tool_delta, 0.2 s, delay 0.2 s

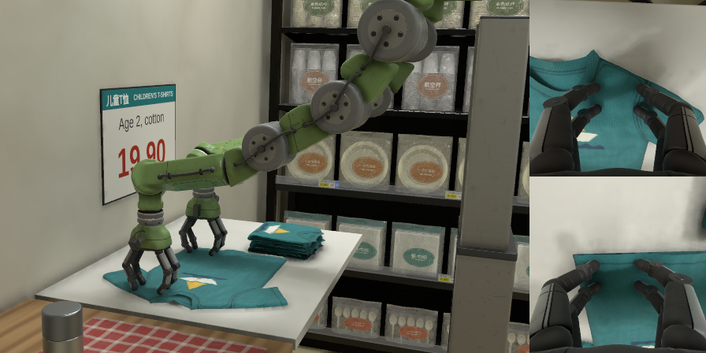R -159 526 1645, 0 100 1, 95 0 -32, 49, tips 18 -33 147, 18 33 146, -18 33 146, -18 -33 146. L -252 526 1359, 0 100 0, -95 0 31, 50, tips 18 33 147, 18 -32 146, -18 -32 146, -18 33 146. Base. Camera 544, 1 19 98, 100 -3 0

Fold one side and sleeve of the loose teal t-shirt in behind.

R500501499500500500501t500499500i500500500m500500500r500500500 L500500500500500500501t500500500i500500500m500500500r500500500 B500500500
